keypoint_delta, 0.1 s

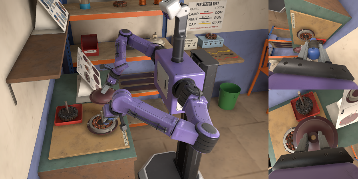R -201 795 1214, -55 83 1, 0 0 100, 35. L -127 701 827, -35 81 46, -92 -21 -34, 33. Base. Camera 988, -1 55 84, 100 1 0

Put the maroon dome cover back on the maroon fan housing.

R500484461501498517496499446 L500500500531506511470492489 B500500500
